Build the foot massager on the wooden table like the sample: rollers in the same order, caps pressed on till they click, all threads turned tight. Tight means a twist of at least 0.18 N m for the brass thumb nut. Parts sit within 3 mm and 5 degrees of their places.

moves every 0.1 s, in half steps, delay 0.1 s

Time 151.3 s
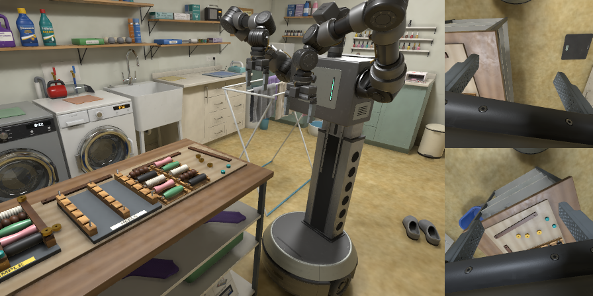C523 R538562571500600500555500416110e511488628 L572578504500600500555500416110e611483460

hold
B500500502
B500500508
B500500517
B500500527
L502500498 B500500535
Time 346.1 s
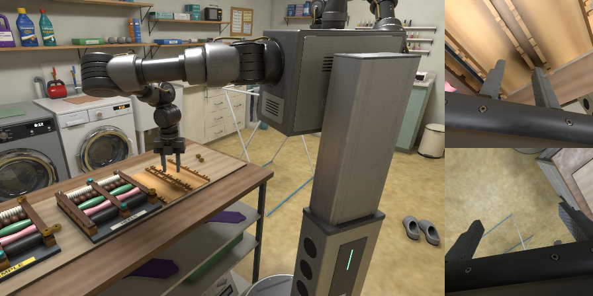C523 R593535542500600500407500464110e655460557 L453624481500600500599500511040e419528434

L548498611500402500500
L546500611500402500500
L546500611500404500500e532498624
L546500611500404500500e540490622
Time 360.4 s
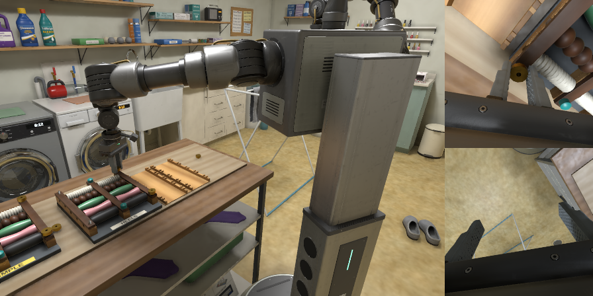C523 R593535542500600500407500464110e655460557 L396629487500600500475500403023e420534438

L500500500500592500500
L500498502500618500500
L500498502500624500500e497488507
L500498502500626500500
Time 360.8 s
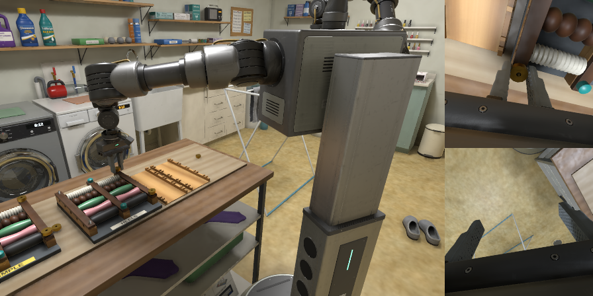C523 R593535542500600500407500464110e655460557 L396629487500600500431500428023e420534438

L500498502500624500500
L500498502500622500500
L500498502500624500500
L500498502500626500500
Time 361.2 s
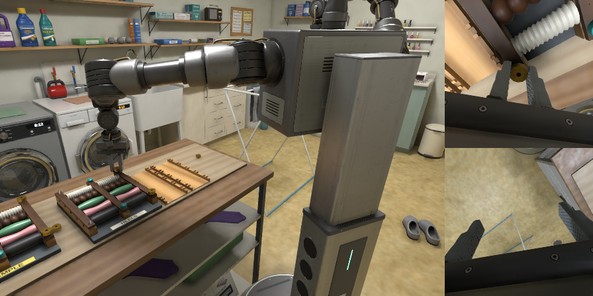C523 R593535542500600500407500464110e655460557 L396629487500600500400500504023e420532439

L502498502500626500500e499488504
L502498502500624500500
L502498502500624500500
L502498502500624500500
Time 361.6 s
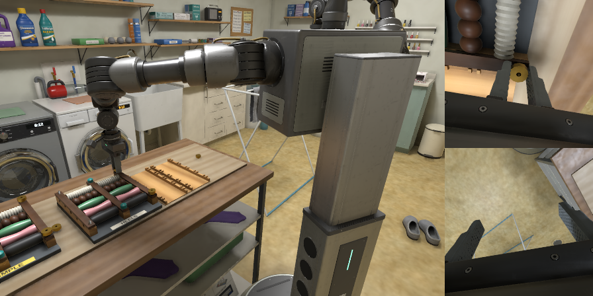C523 R593535542500600500407500464110e655460557 L395629487500600500446500584023e419530440

L502498502500626500500
L502498502500626500500
L502498502500624500500e499486506
L502498502500622500500
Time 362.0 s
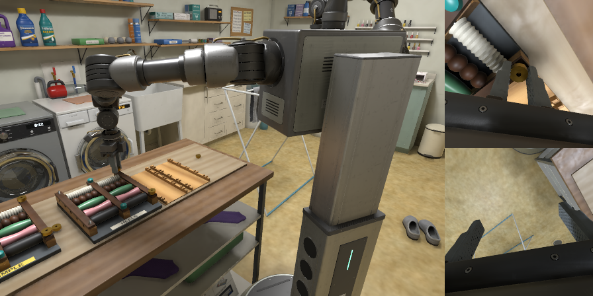C523 R593535542500600500407500464110e655460557 L395629488500600500529500596023e419529440

L502498500500624500500
L502498500500626500500
L502498500500624500500
L502498500502624500500
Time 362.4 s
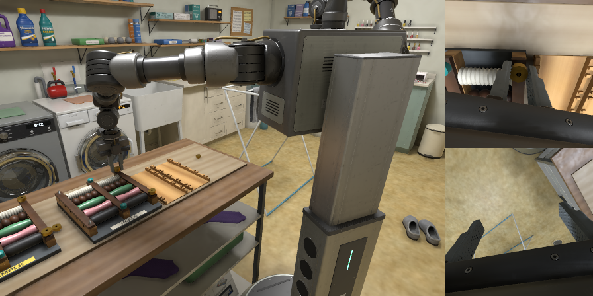C523 R593535542500600500407500464110e655460557 L396629488500600500591500541023e419527441

L502498500502624500500e498488502
L502498500500626500500
L502498500500624500500
L500498500500622500500
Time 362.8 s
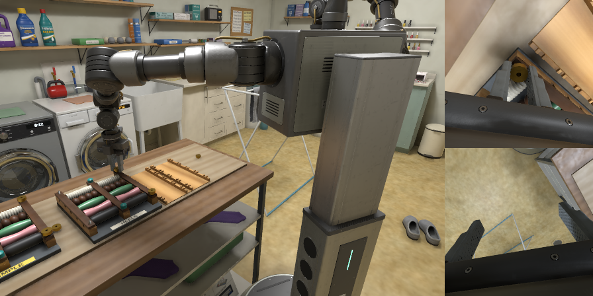C523 R593535542500600500407500464110e655460557 L396629488500600500591500458023e419525442

L500498500500616500500
L500498500500584500500
L500498500500544500510
L500498500500516500508
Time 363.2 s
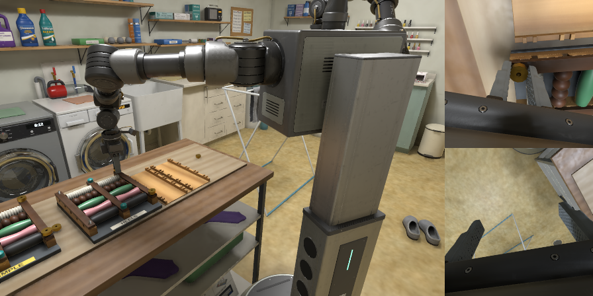C523 R593535542500600500407500464110e655460557 L396629488500600500544500410023e419524443

hold
hold
hold
hold
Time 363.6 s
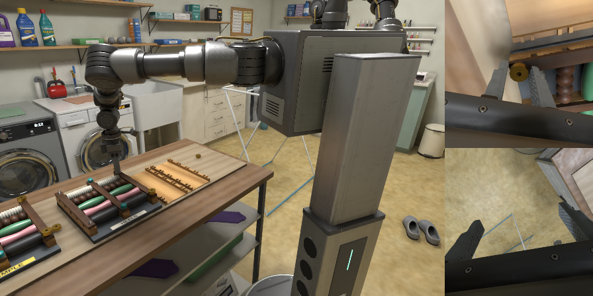C523 R593535542500600500407500464110e655460557 L396629488500600500541500409031e419524443

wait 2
L500498500500450500500e502498498
L500498500500400500500
L500500500500370500500
L500500500500370500500
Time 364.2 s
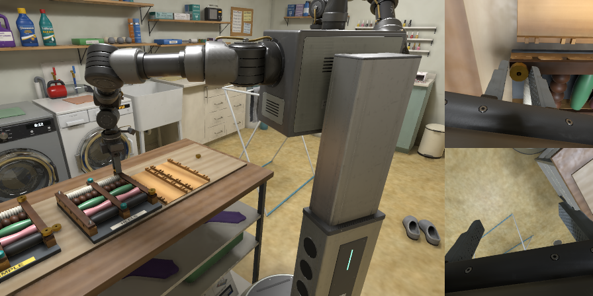C523 R593535542500600500407500464110e655460557 L396628488500600500575500434031e419525442

L500500500500370500500
L500500500500370500500e501508494
L502500498500370500500
L500500500500370500500
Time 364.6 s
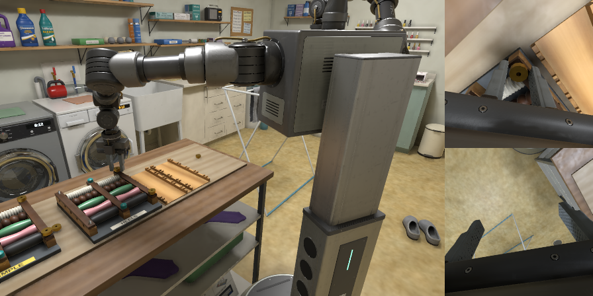C523 R593535542500600500407500464110e655460557 L396629488500600500600500507031e419526441

L500500500500368500500
L500500500500370500500
L500500498500370500500e500504498
L500500500500370500500
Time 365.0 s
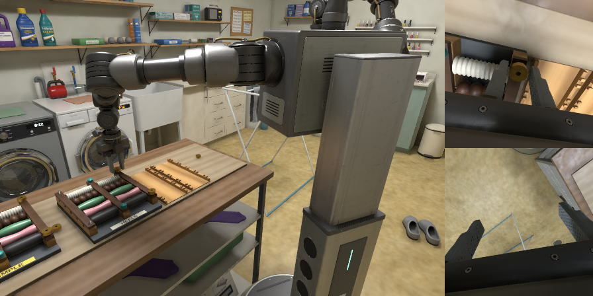C523 R593535542500600500407500464110e655460557 L396629488500600501547500588031e419529440

L500498502500370500500
L502500500500370498500
L500500500500370498500
L500500500500370500500
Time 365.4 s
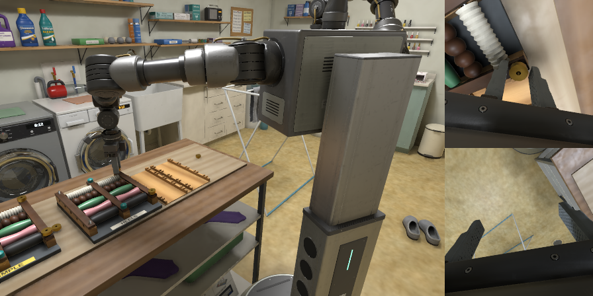C523 R593535542500600500407500464110e655460557 L396628487500600500461500592031e419530439

L500500500500370500500e498504502
L502500500500370500500
L502498500500370500500
L502498500500368498500
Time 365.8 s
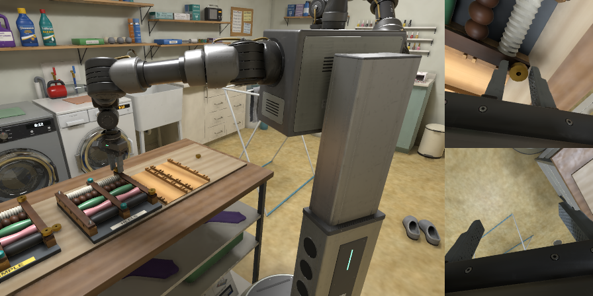C523 R593535542500600500407500464110e655460557 L396629488500600500404500527031e420532439

L500500500500370498500
L500500500500370500500
L500500500500370500500
L500500500500376500500e500502500
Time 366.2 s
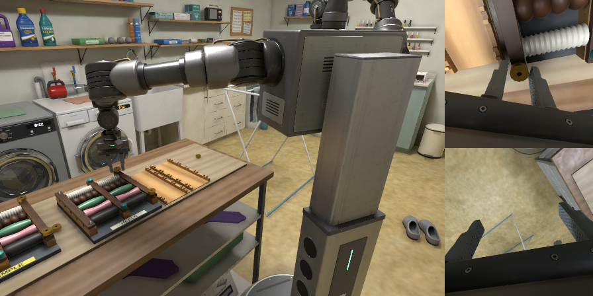C523 R593535542500600500407500464110e655460557 L396628488500600500419500441031e420534438

L500500500500408500500
L500500500500442500481
L500500500500474500500
hold
